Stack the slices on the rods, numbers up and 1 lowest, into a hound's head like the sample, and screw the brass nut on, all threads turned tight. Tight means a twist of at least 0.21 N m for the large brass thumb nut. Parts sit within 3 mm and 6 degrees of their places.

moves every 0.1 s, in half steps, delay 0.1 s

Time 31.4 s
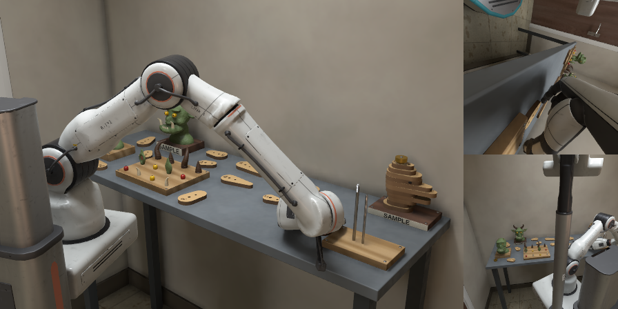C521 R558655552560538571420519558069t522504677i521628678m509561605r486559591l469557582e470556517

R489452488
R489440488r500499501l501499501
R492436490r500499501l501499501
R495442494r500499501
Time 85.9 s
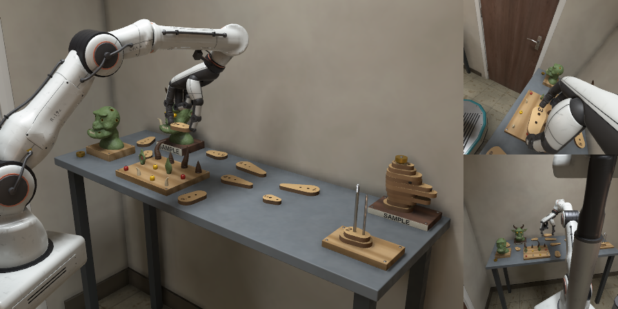C521 R464610625484597482425500566049t522516677i521611678m509563592r485560581l469559574e424546551

R497498498
hold
hold
B499497500
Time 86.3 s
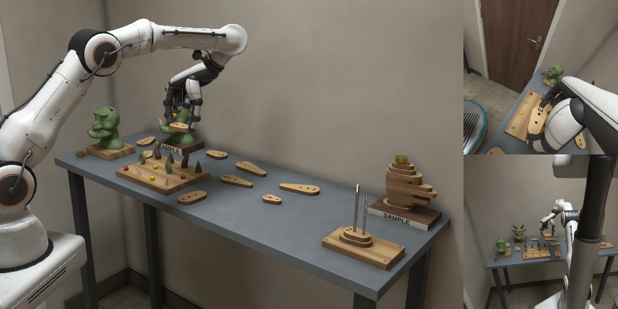C521 R463610625484597482425500566049t522516677i521611678m509563592r485560581l469559574e423546551

B498492500
B496485500
B494477500
B492470500
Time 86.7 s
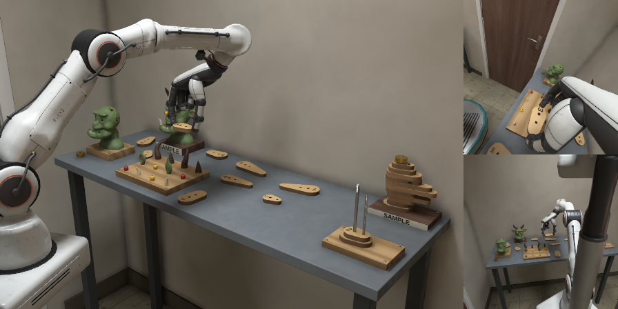C521 R468609621484597482425500566049t522516677i521611678m509563592r485560581l469559574e428546547

B490465500
B488459500
B487453500
B486448500
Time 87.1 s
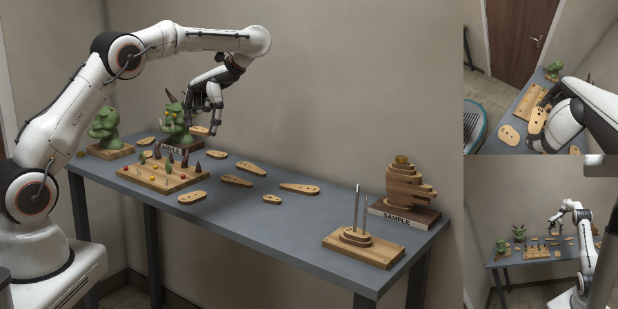C521 R481609612484597482425500566049t522516677i521611678m509563592r485560581l469559574e439546540

B485444500
B483440500
B482437500
B482435500
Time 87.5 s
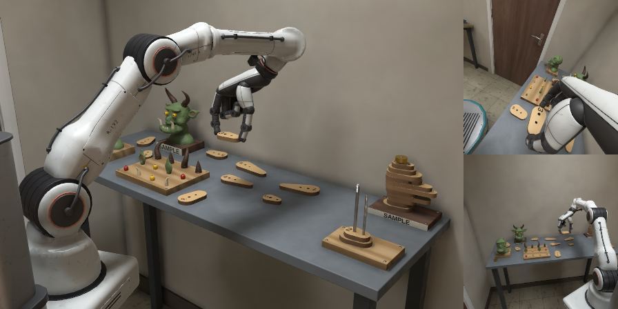C521 R506609595484597482425500566049t522516677i521611678m509563592r485560581l469559574e466546522

Rt499508499 B481433501
B481431501
B481432500
B481431500
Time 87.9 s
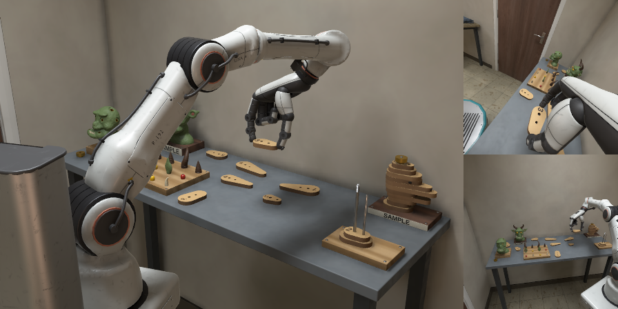C521 R528609580484597482425500566049t521516677i521611678m509563592r485560581l469559574e485546509

B481432500
B481433500
B482436500
B483440500
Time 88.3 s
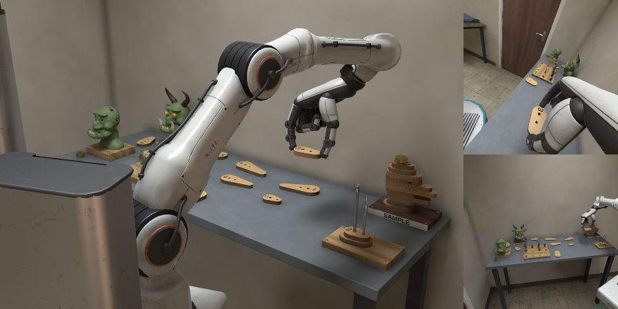C521 R557610561484597482425500566049t521516676i521611678m509563592r485560581l469559574e516546487

B484444500
B486448500
B487452500
B488458500
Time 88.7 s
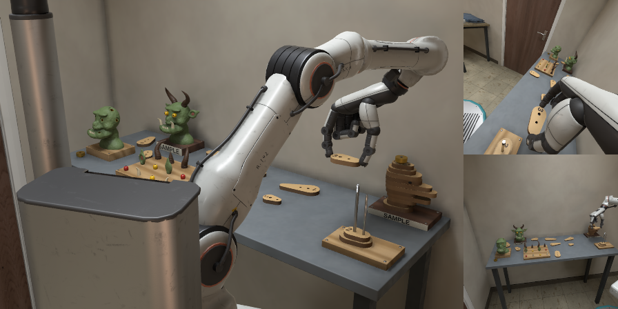C521 R577610547484597482425500566049t521516676i521611678m509563592r485560581l469559574e536546473

B490464500
B492470500
B494477500
B495483500
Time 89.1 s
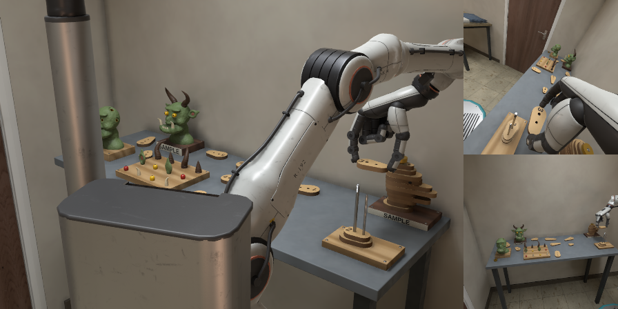C521 R588610539484597482425499566049t521516676i521611678m509563592r485560581l469559574e548546465

B497490500
hold
hold
hold
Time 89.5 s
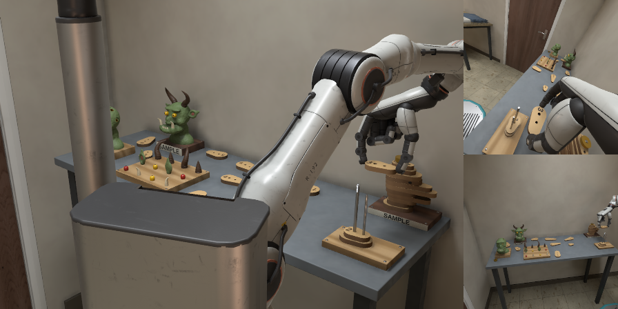C521 R590610538484597482425500566049t521516676i521611678m509563592r485560581l469559574e550546464

hold
R484500484
R467500470t501507500
R454502458
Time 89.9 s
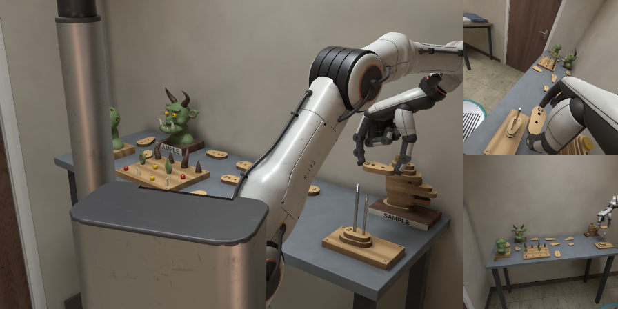C521 R588610536484597482425500566049t521516676i521611678m509563592r485560581l469559574e549545463

R451508454
R462512464
R475512476
R486512488
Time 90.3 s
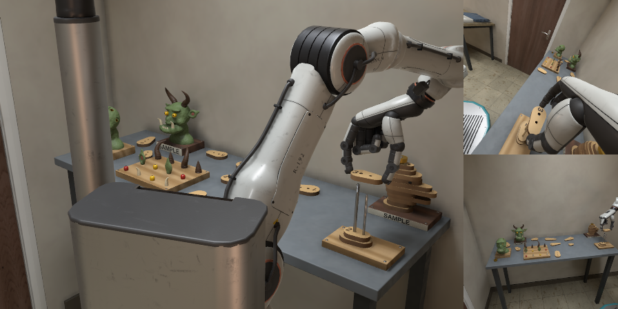C521 R579613528484597482425500566049t521516677i521611678m509563592r485560581l469559574e540535455

R495508494
R498506496
R499506497
R498506499
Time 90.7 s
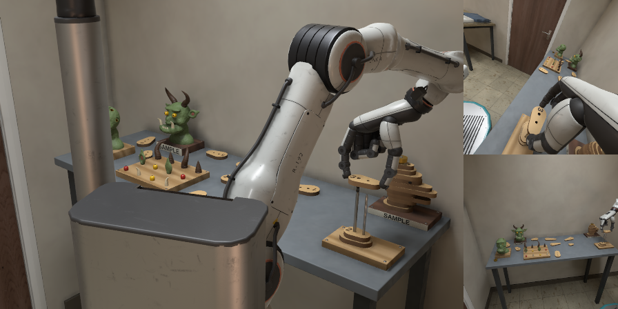C521 R578615527484597482425500566049t521516677i521611678m509563592r485560581l469559574e539535454

R498504499
hold
hold
hold
R498506499
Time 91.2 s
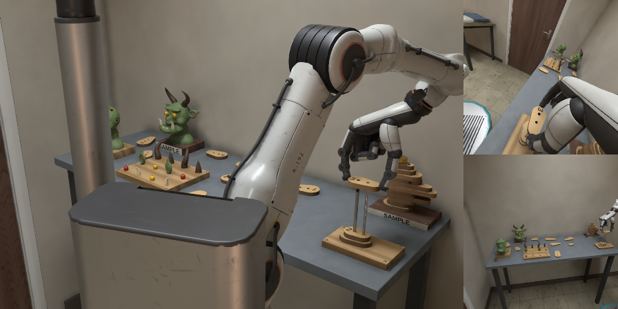C521 R578615527484597482425500566049t521516677i521611678m509563592r485560581l469559574e540535455

R498514499
R498520496
R498520496
R498526499
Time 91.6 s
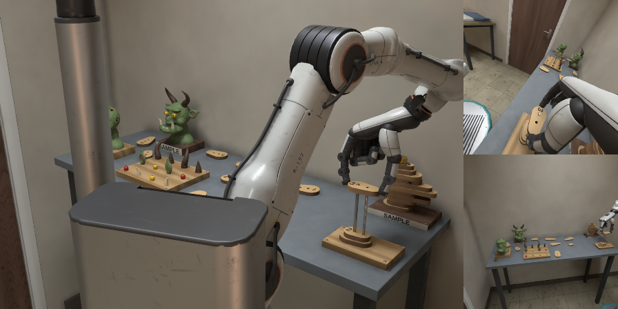C521 R578620527484597482425500566049t521516677i521611678m509563592r485560581l469559574e540535455

R498532499500502500500
R499538497496502502500
R501544498494500505500
R502556501492500509500
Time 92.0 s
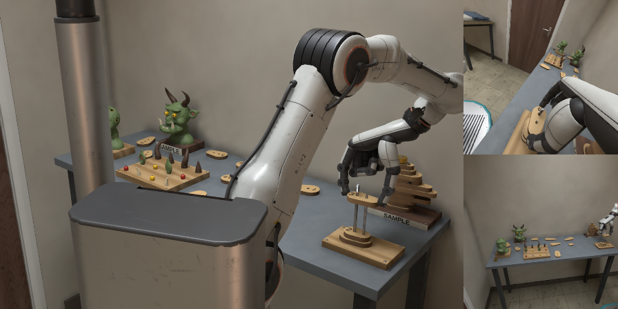C521 R578627527482596480426500567049t521516677i521611678m509563592r485560581l469559574e542536456

R502562501488500511500
R500560500490500508500
R498554499
R497538498
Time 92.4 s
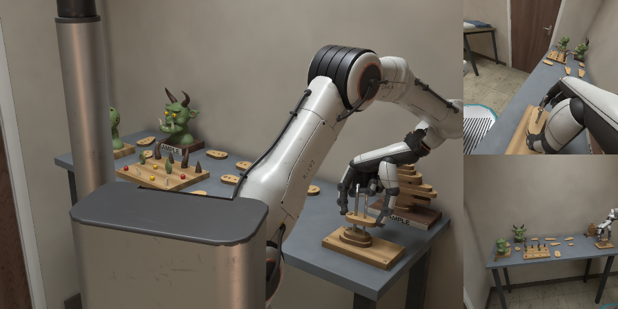C521 R579640527476593473426500567049t521516677i521611678m509563592r485560581l469559574e548544463

R497526498
R498516499
R499510497
hold
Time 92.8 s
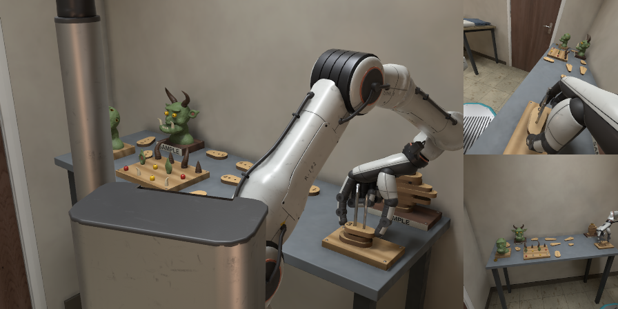C521 R579646527476593473426500567049t521516677i521611678m509563592r485560581l469559574e550546464

hold
hold
Rt501504500i500497500
Rt501500500i500499500
Rt500499500i500501500
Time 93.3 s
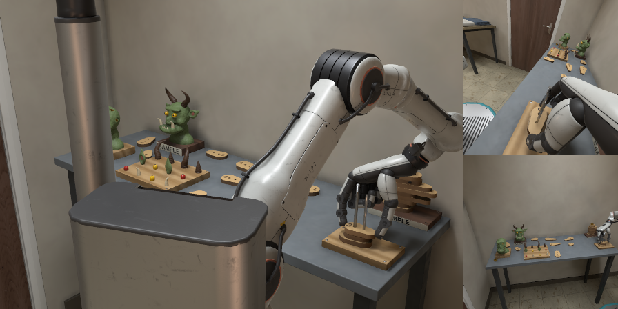C521 R579646527476593473426500567050t521516677i521612678m509563592r485560581l469559574e550546464

R500496500t500498500i500501500
R506490509t500498500i500502500
R516482519t500497500i500503500
R526476530t500493500i500510500m500499506r500498505l500499502
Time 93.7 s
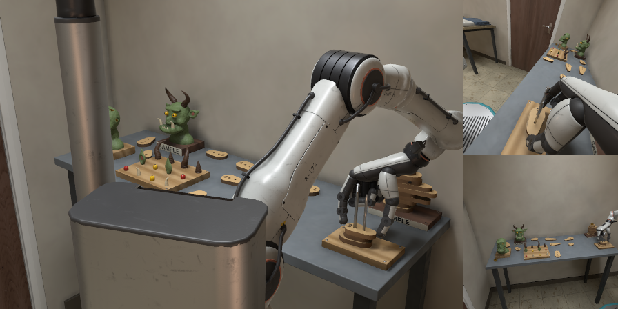C521 R580644529476593473426500567054t521513677i521614678m509563592r485560581l469559574e551547465

R533468537499500502500t501488500i501515500m500500509r500498506l501497507
R536448539497508505500t501485500i501517500m500500509r500499504
R533424537492518509500t500484500i500517500m500500507r500500503l500500504
R521404526487530515500t500487500i500510501r500500503l500500503
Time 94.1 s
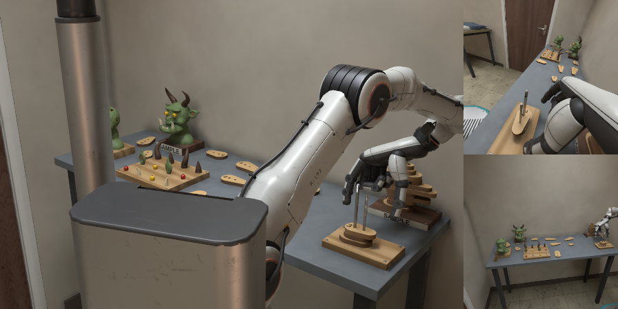C521 R588633538471591472430500572082t521496677i521635678m509562603r486558588l469556581e556555469

R509394516481542524500t500494500i500507500
R501394503481546528500m500500501r500500503l501500502
R497400498482548529500m500500501r500500503l501500502
R492408494488550528500r500500503
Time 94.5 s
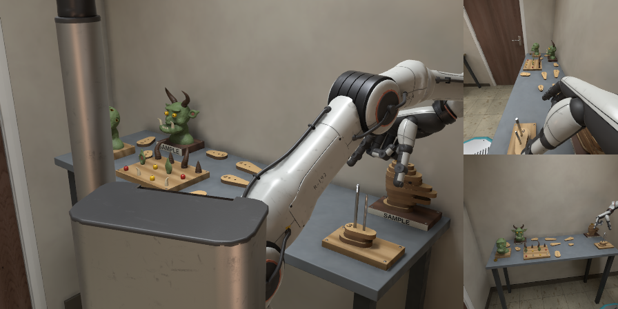C521 R588613540449581473453500588091t521490677i521642678m509562605r486558591l469556584e559556467

R490410490492552526500
R486408488494554523500
R484412489499554516500
R481412489502556508500
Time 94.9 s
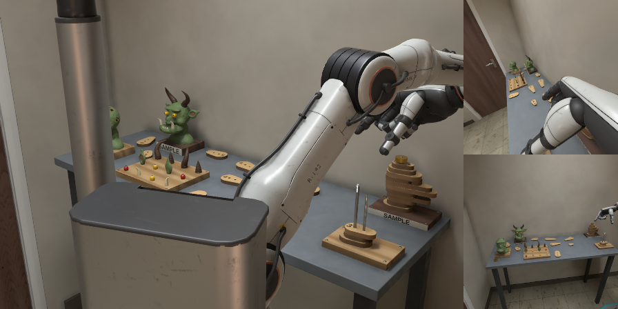C521 R585593539427568493490500600091t521490677i521642678m509562605r486558593l470556585e553544457

R478414490501556503500
R475416490499556497500
R474418492499554497500
R470422498499556497500
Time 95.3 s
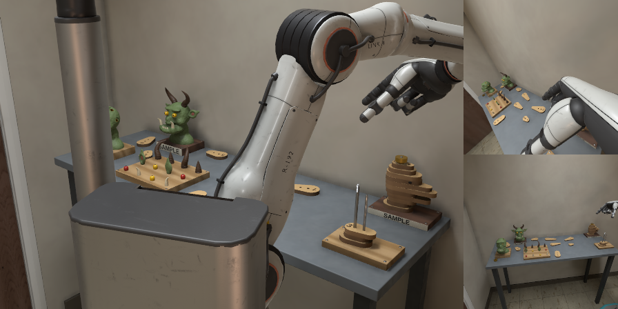C521 R580572540430566527536501593091t521490677i521642678m509562605r486558593l470556585e527525438

R464432509499558497500
R464472517499554497500
R474526521499550497500
R484560523501548498500
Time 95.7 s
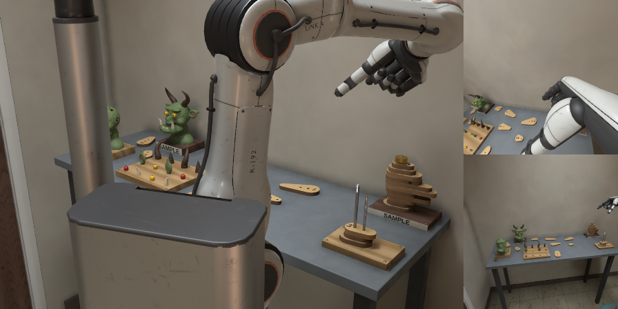C521 R574566544447567552570501571091t521490677i521642678m509562605r486558593l470556585e504520425

R489568519499548497500
R491566513499546497500
R490562510499544497500
R492556509499538497500
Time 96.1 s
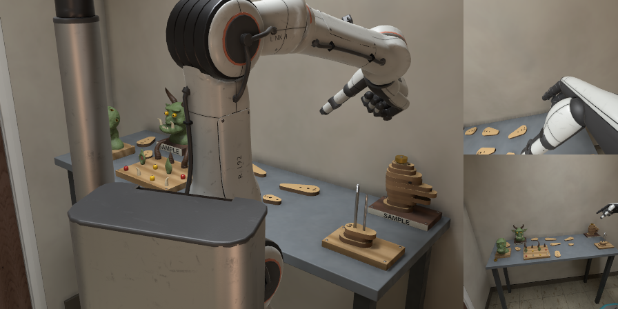C521 R574580549467566567590501543091t521490677i521642678m509562605r486558593l470556585e495521416

R494544508498528496500
R495536507497522498500
R497524505498516499500
R498518503500512500500
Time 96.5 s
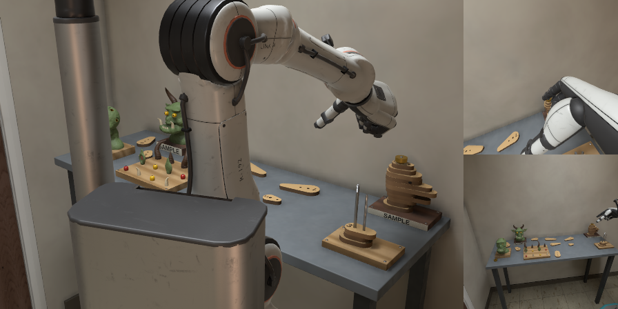C521 R573588551480567571596500527091t521490677i521642678m509562605r486558593l470556585e495521414

R499514504500510500500
R498516503500510500500
R499514502500510500500
R499512502500508500500
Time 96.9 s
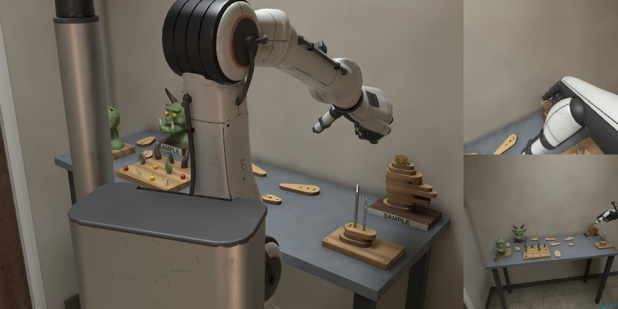C521 R573591552485567573598500520091t521490677i521642678m509562605r486558593l470556585e495521413

R499510502500508500500
R499512502500508500500
R499512502500508500500
R498516503497510501500
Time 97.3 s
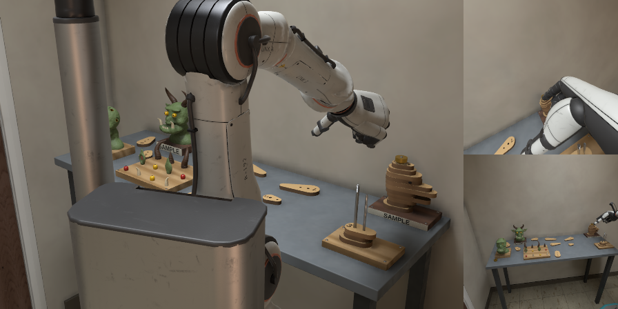C521 R573594552490567574599500513091t521490677i521642678m509562605r486558593l470556585e497521414

R498518503497512501500
R500528507496518499500
R498540510491526499500
R497550518486532500500
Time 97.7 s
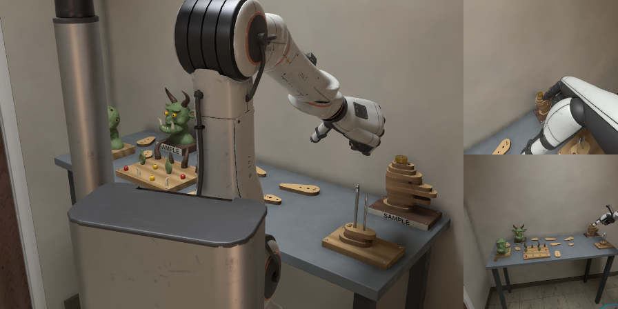C521 R573601554500570571600500499091t521490677i521642678m509562605r486558593l470556585e500521418

R497562522482540502500
R499576526476544503500
R498582528472546505500
R499586529472544509500
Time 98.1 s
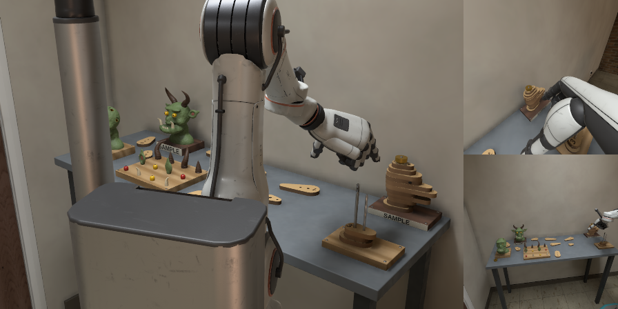C521 R574617558519581555595500468091t521490677i521642678m509562605r486558593l470556585e507522440

R501590527472540512500
R503594527474538513500
R503584524481532514500
R502572518489522509500
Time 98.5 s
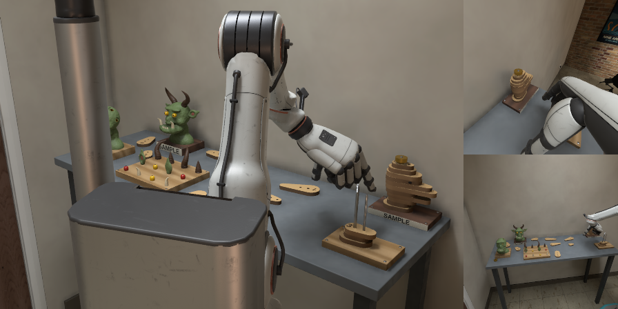C521 R575635563524591535583500444091t521490677i521642678m509562605r486558593l470556585e510529462

R503552509494512505500
R503536507
R502518504
hold
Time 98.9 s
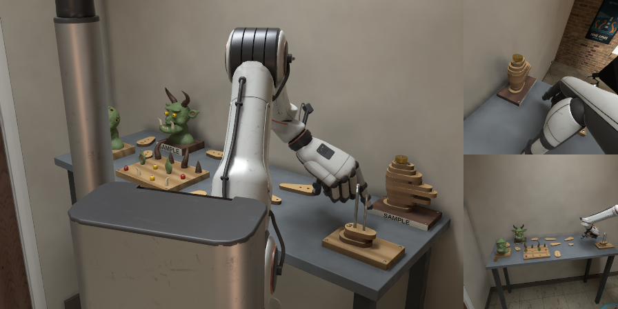C521 R575646565523593529578500437091t521490677i521642678m509562605r486558593l470556585e513537475

hold
hold
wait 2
R502498497
hold
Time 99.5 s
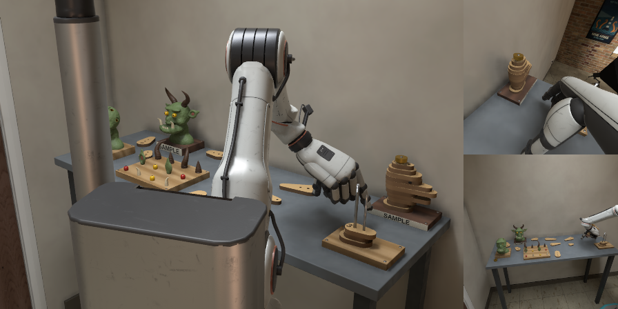C521 R575646565523593529578500438091t521490677i521642678m509562605r486558593l470556585e513538475

hold
hold
B501502500
B503507500
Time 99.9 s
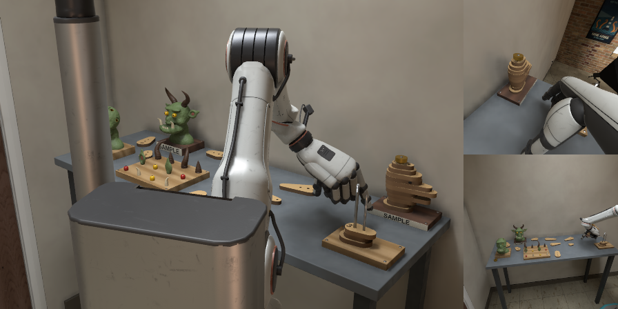C521 R575646565523593529578500438091t521490677i521642678m509562605r486558593l470556585e513538475

B507516500
B511525500
B514534500
B517541500
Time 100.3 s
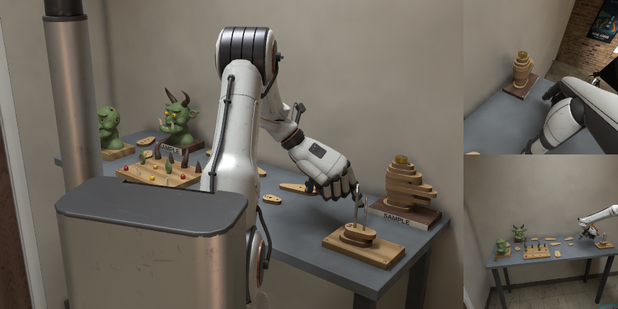C521 R569646571523593530578500438091t521490677i521642678m509562605r486558593l470556585e508537480

R498498499 B520548500
B523553500
B524556500
B525559500
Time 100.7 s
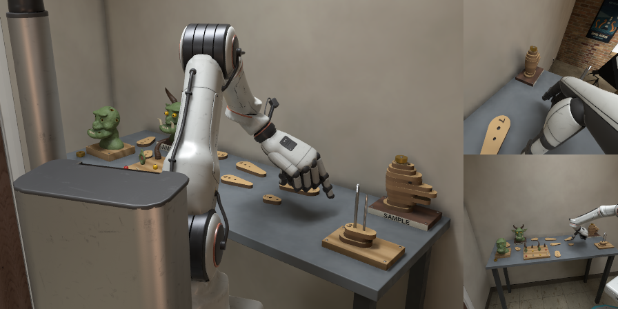C521 R551646587523593529578500438091t521490677i521642678m509562605r486558593l470556585e492538494

B526562501
B527564501
B526562500
B525559500
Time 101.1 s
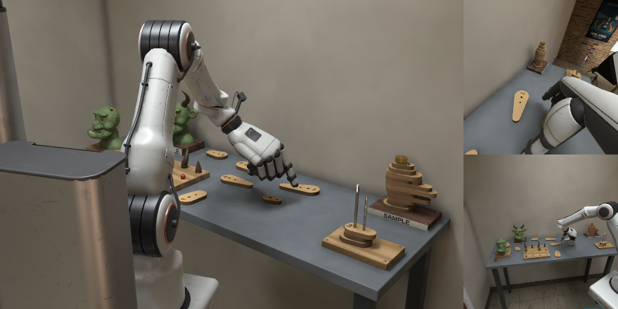C521 R526646609523593529578500438091t521490677i521642678m509562605r486558593l470556585e464538519

B524555500
B522551500
B520547500
B517540500
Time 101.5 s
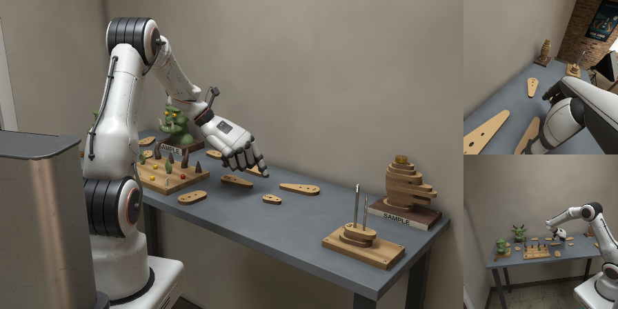C521 R507646626523593529578500438091t521490677i521642678m509562605r486558593l470556585e446538535

B514533500
B510525500
B506515500
B503506500
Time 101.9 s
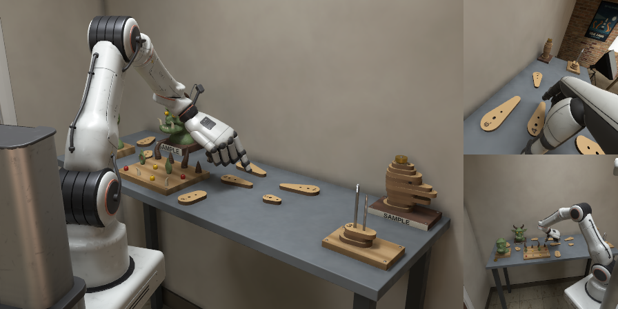C521 R498646634523593529578500438091t521490677i521642678m509562605r486558593l470556585e436538543

hold
hold
hold
hold
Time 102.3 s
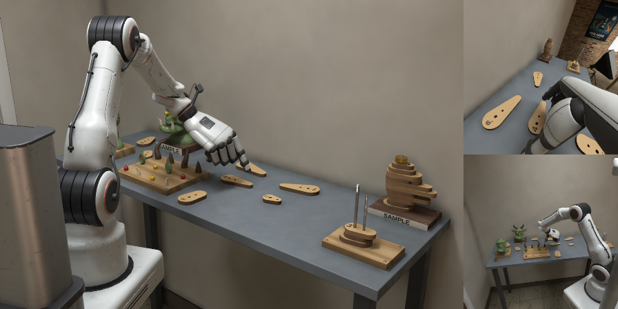C521 R498646634523593529578500438091t521490677i521642678m509562605r486558593l470556585e436538544

R512508486
R524518475
R530530470500502500500
R529536472
R520538478
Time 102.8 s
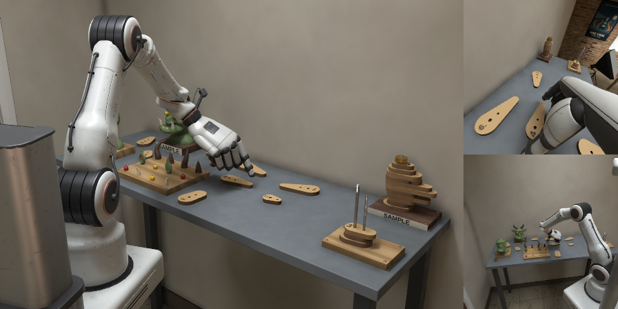C521 R503651629523593529578500437091t521490677i521642678m509562605r486558593l470556585e439538544

R511528488
R502518494
R499514497
R499510497
